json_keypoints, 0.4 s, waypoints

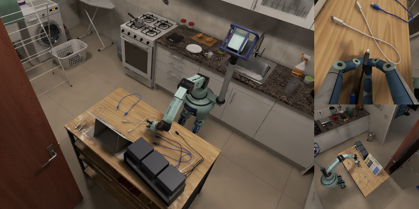R 560 -115 55, -12 -66 -74, -98 19 -1, 5, tips 0 -16 146, 8 4 146, -3 6 142. Base. Camera 1499 601 1574, -57 -40 -72, -62 78 6
{"arm": {"points": [574.7, -35.6, 143.9, 572.8, -117.1, 54.9, 548.1, -112.3, 54.6], "thumb": [0.0, -16.0, 146.0], "index": [7.8, 4.1, 145.5], "middle": [-2.7, 6.4, 141.9]}, "base": [0.0, 0.0, 0.000]}

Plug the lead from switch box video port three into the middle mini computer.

{"arm": {"points": [559.7, -12.4, 216.9, 577.8, -83.4, 121.4, 558.1, -81.9, 118.6], "thumb": [0.0, 1.9, 136.7], "index": [-11.2, -5.8, 132.4], "middle": [6.1, -4.3, 134.4]}}
